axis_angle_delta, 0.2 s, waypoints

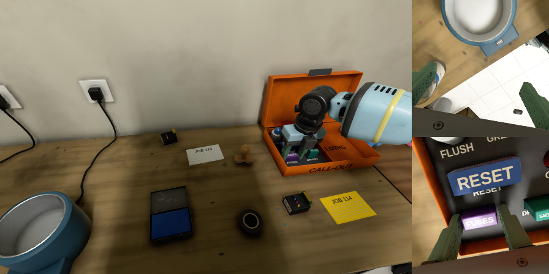R 556 -357 848, 0 0 -100, -1 -100 0, 47. L 340 380 1052, 0 0 -100, -76 -65 0, 110. Base. Head -9 43. Camera 197 -12 1313, 72 -11 -68, -15 -99 0

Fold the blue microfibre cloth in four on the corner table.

right position: 0.0 0.0 1.0; rotation: -0.04 0.03 -1.00 0.5
left position: 0.0 0.0 0.0; rotation: 0.00 -0.83 -0.55 0.8
base: 0.0 0.0 0.0
head: 0.1 0.3
